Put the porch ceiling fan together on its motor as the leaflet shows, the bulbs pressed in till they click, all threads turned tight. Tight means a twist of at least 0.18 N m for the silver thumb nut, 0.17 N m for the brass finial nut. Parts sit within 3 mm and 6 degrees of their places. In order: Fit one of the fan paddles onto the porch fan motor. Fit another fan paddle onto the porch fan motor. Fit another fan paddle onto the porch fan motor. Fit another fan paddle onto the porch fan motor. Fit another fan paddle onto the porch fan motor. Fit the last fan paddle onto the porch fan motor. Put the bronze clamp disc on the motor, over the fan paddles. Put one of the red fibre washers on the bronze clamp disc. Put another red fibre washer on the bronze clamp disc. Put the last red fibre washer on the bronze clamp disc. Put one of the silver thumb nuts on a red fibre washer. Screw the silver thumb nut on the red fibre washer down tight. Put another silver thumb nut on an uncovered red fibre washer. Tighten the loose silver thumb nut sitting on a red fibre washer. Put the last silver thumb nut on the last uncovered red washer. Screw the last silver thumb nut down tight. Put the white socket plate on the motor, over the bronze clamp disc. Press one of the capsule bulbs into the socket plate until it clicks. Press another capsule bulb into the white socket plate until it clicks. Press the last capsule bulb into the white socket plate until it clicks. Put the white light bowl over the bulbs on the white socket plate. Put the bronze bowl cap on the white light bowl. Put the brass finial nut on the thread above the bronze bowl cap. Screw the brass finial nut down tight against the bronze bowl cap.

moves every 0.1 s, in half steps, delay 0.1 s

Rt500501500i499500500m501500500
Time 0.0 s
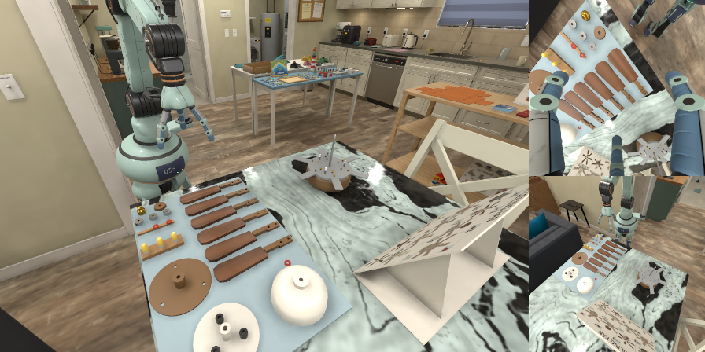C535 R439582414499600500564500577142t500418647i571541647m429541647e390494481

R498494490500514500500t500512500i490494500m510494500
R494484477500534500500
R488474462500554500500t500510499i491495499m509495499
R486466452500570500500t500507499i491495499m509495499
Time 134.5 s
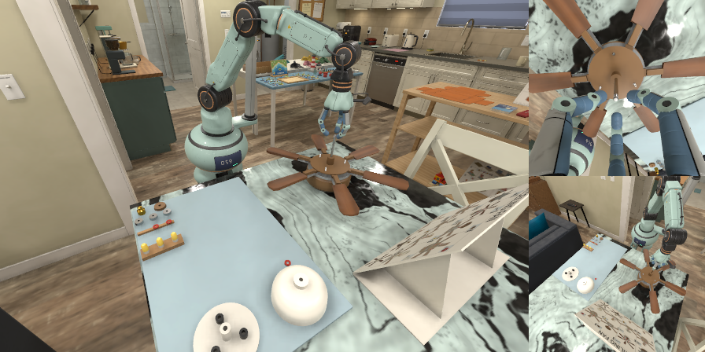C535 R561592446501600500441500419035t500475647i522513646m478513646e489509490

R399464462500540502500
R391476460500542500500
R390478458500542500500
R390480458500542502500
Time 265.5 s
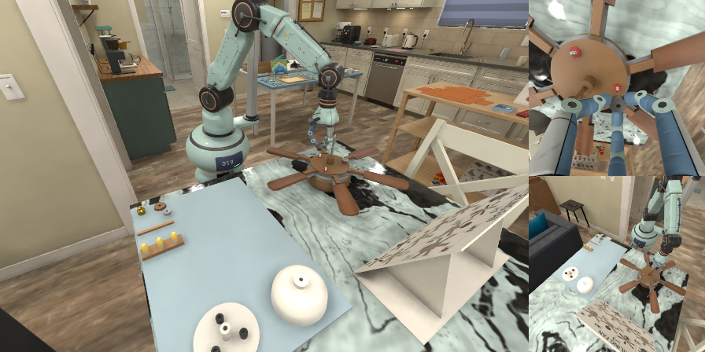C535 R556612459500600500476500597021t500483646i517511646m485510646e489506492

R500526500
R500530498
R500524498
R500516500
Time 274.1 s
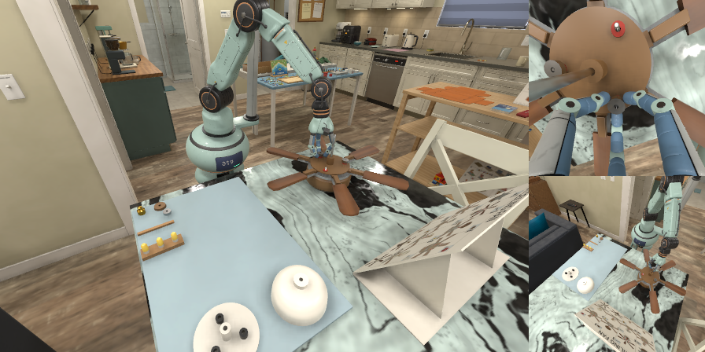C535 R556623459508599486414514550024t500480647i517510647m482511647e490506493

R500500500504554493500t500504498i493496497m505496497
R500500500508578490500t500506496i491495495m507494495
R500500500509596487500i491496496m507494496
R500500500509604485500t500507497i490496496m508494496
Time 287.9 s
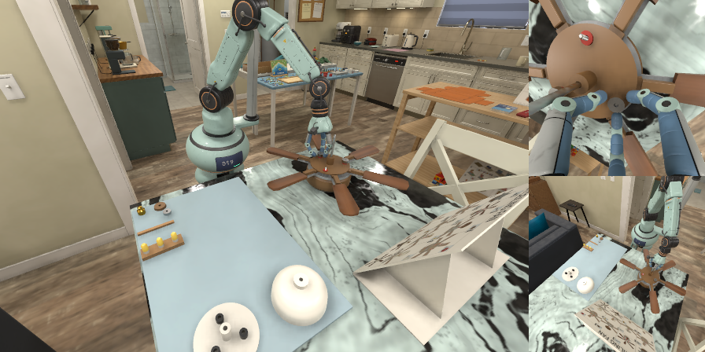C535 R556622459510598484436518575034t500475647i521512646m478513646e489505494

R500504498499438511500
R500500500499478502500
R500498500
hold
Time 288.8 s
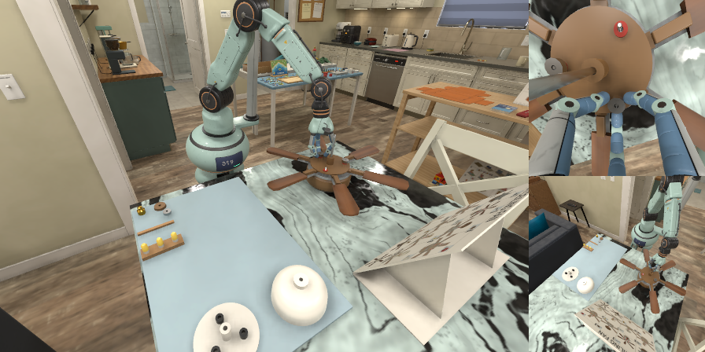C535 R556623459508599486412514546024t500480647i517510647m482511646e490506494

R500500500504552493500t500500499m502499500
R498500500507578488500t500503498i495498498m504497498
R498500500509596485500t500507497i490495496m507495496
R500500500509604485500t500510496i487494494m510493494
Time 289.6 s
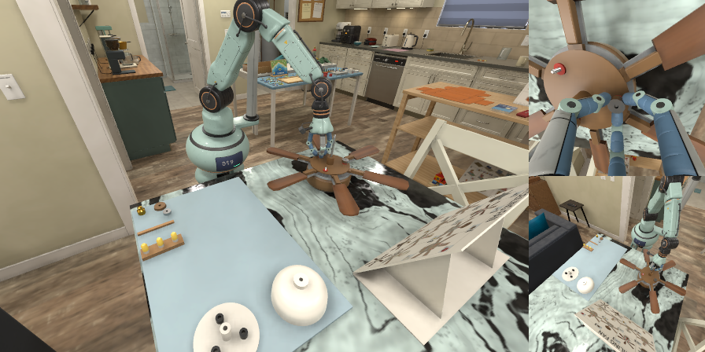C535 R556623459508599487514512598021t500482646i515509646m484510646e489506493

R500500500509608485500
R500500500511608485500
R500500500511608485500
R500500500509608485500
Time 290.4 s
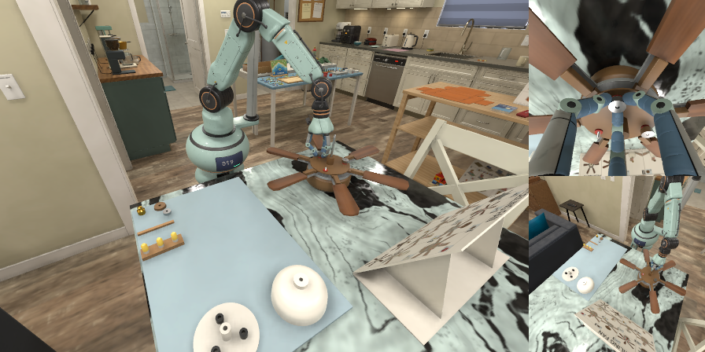C535 R556623459507599486597490479020t500483646i516509646m484511647e490506494

R501498498511608485500
R500500498508608483500
R500500500508608483500i488494494
R500498500509608485500
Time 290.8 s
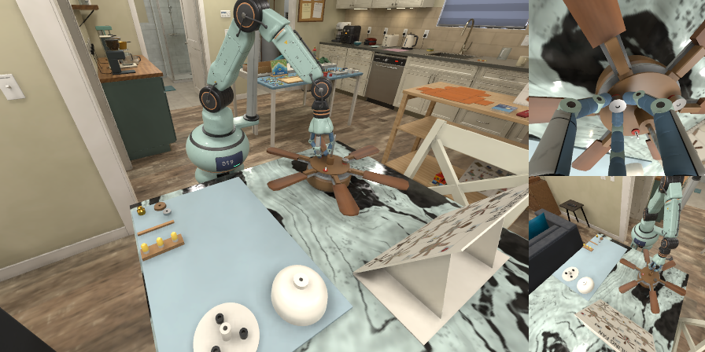C535 R556623459508599487549485414020t500483646i517509647m485510646e490506493

R500498498509608485500
R500500498509608485500
R500500498508608483500
R500500498508608483500
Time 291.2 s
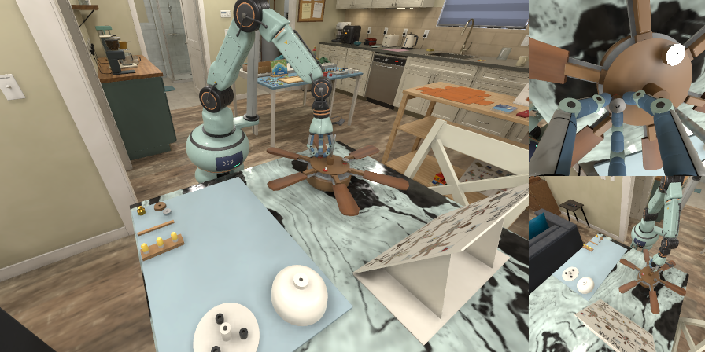C535 R556623459507599487469490405020t500482646i517509647m485510646e490506493

R500498500509608485500t500508497i487495494m508493496
R500498500509608485500
R500500500509608485500
R500500500509600485500
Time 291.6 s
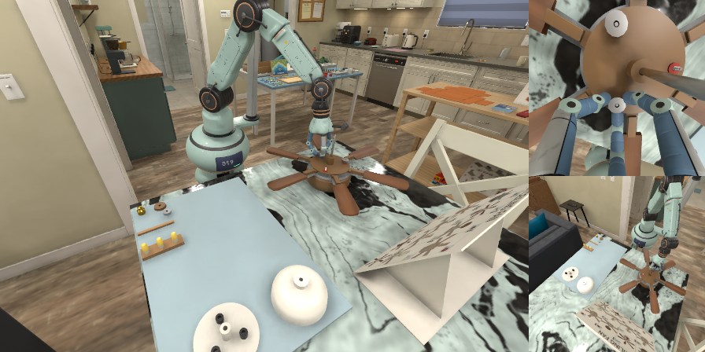C535 R556623459508599487409501458020t500482647i516509647m485509645e490506493

R500500500504562491500
R500500500501522498500
hold
hold
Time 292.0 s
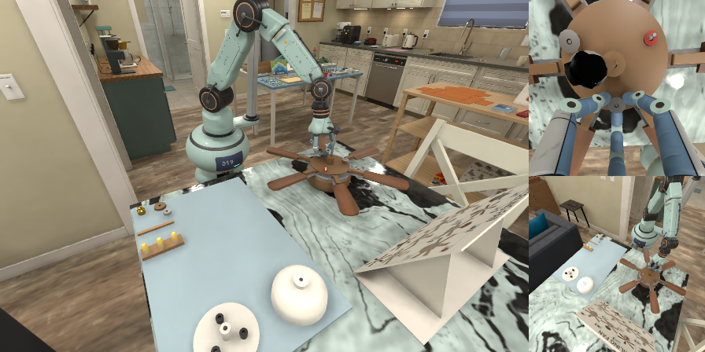C535 R556623459508599487401509506020t500481647i516509647m485509645e490506493

Rt500507497i491496495m506495497
R500500500498498500500t500502499i497499499m502498499
R500498500498494499500t500499500i501501500m499501500
R500498500496484499500t500497500i503502500m498502500
R500498500491448504500t500495500i504502500m496502500
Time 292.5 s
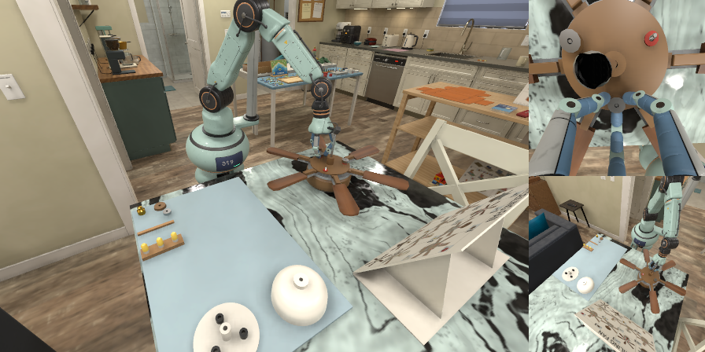C535 R556623459508599486400509503022t500480647i517509647m484509646e489506494

R500498500486412512500t500495500i505503500m495503501
R498498500486398516500m495503501
R498500500486392518500i502501500m498501501
R500500502488394518500
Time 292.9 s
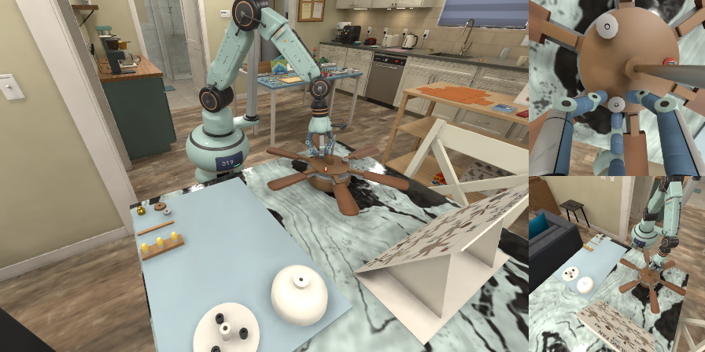C535 R556622459510598483414500449033t500475647i521512647m479512646e489505494

R500500502488394518500
R500500500488394518500
R500500500488394519500
R500500500488394519500
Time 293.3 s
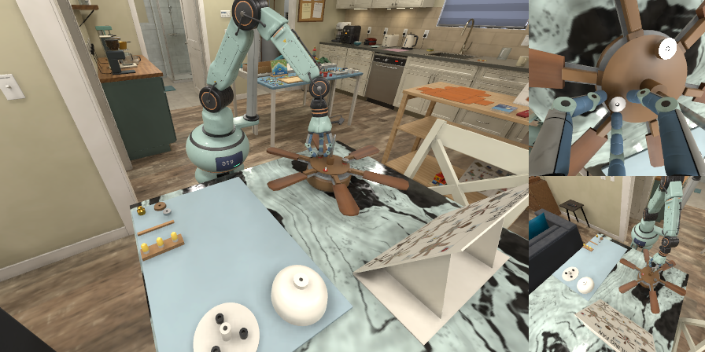C535 R556622459510598483480485403034t500475647i522512647m478512647e488505495

R500500500488394519500
R500500498488394519500
R500500500488392519500
R500500500488394518500
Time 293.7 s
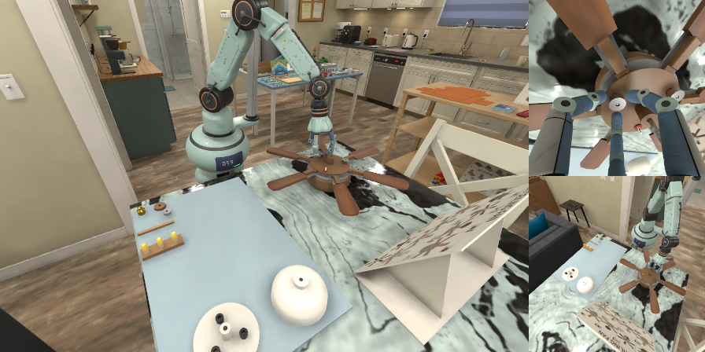C535 R556622459510598483558480421034t500475647i522512647m478512647e488505495

R500500500488394518500
R500500500488394519500
R500500500488394519500
R500500500488394519500
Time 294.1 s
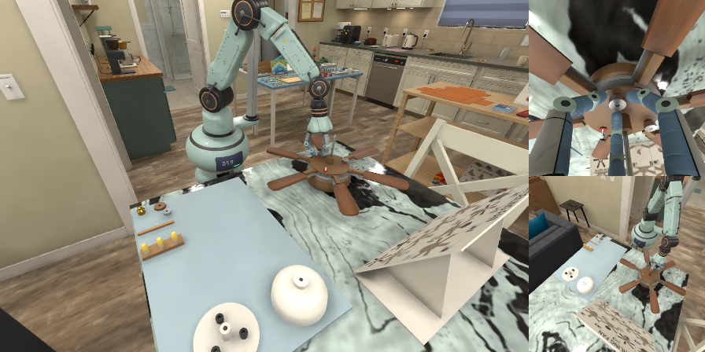C535 R556622459510598483599488490034t500475647i522512647m478512647e488505495

R500500500488392519500
R500500500488394519500
R500500500488394518500
R502500500488394518500
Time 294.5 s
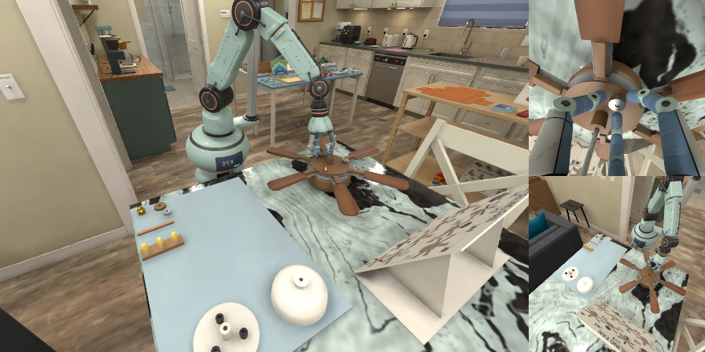C535 R556622459510598483575504566034t500475647i522512647m478512647e488505495

R500500500488396519500
R500500500487394520500
R500500500488394518500
R500500500490394519500
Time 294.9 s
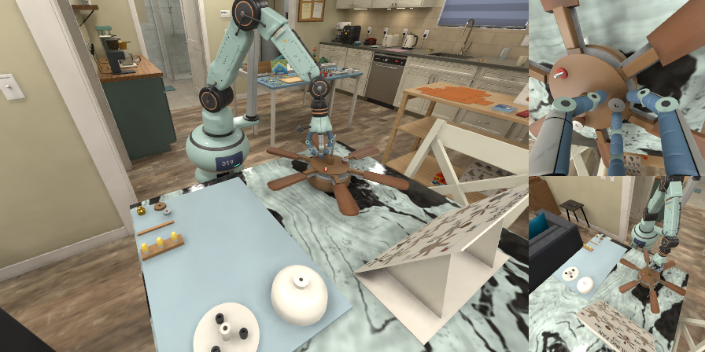C535 R556622459510598483503517598034t500475647i522512647m478512647e489505495

R500502500490394519500
R502504500492392518500
R500502500497400519500
R500502498499438513500
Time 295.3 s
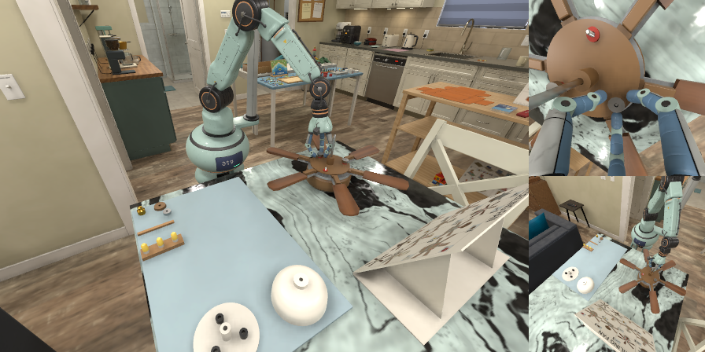C535 R556623459509598485428517568034t500475647i522512647m478512647e489505494

hold
R500500500500496500500
hold
hold
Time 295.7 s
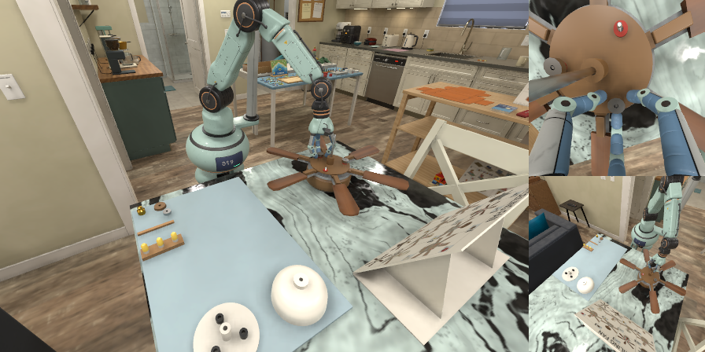C535 R556623459508599487412513545034t500475647i522512647m478512647e490506493

R500500500500504500500t500506500i495497500m505498500
R500500500500506500500
R500500500501514498500t500506500i495497500m505497500
R500500500503526495500t500506500i495497500m505497500
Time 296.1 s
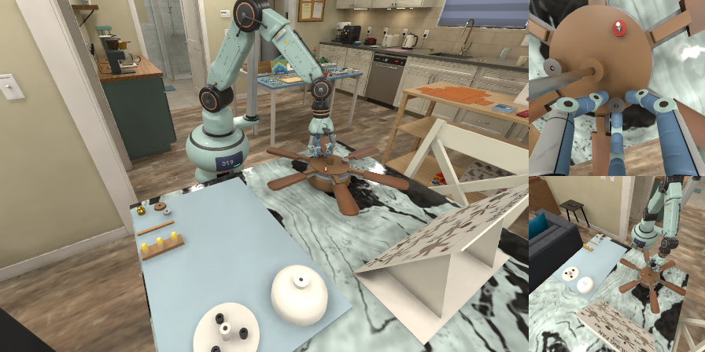C535 R556623459508599487413513547027t500479647i519511647m481511647e490506493

R500500500504552493500t500503499i497499499m502498499
R500500500506580490500t500505497i493497497m506496497
R500500500507596488500t500507496i491496495m508494495
R500500500509604485500
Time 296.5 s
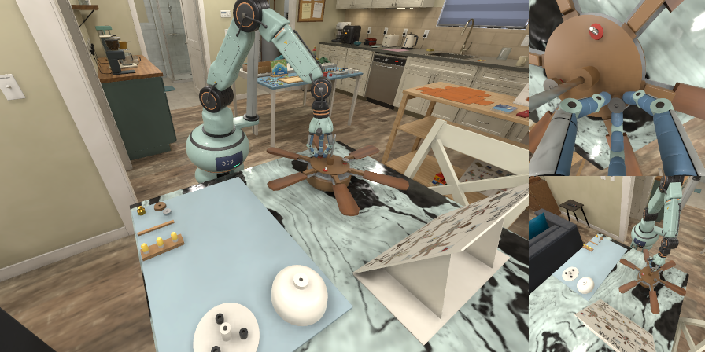C535 R556623459508599486438515577022t500481647i517509647m484510647e490506493

R500498500511606485500m507495496
R500498500511608485500
R500498500509608485500i493497497
R500498500509608485500
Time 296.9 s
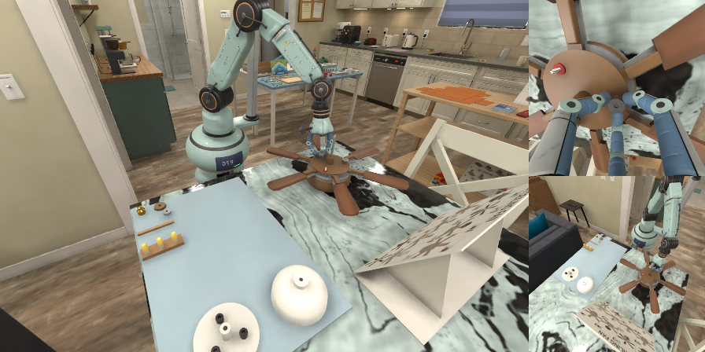C535 R556623459508599487514512598021t500482647i516509646m484510647e490506493

R500500500509606485500
R500500500509608485500
R500498500511610485500
R500500500510608483500
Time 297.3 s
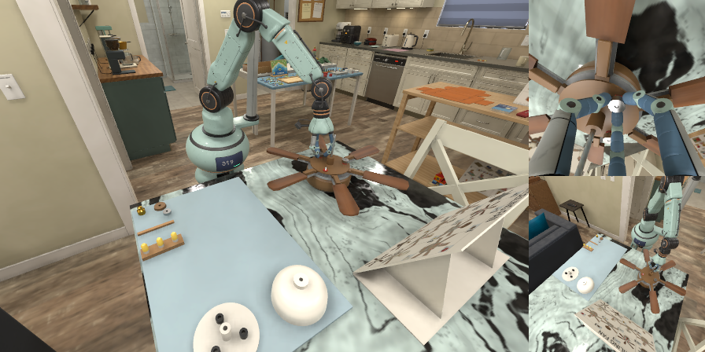C535 R556623459507599486583502556021t500482646i516509646m484510647e490506493

R500500500508608483500
R500498500509606485500
R500500500511608485500
R500500500511608485500
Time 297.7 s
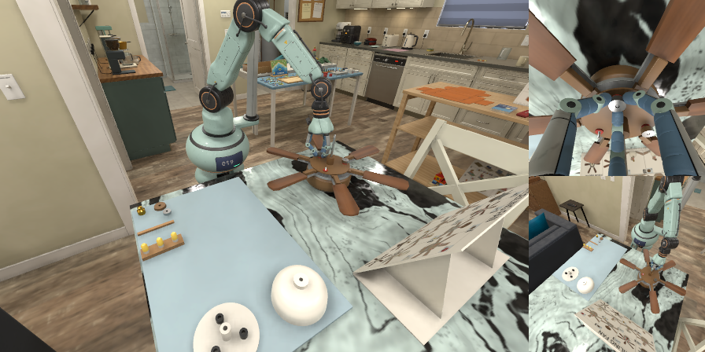C535 R556623459508599486597490478021t500482646i517509646m484511647e490506494

R500500500509608485500t500505498i491497496m507493496
R502500500509608485500
R502500500508608483500
R500500498508608483500
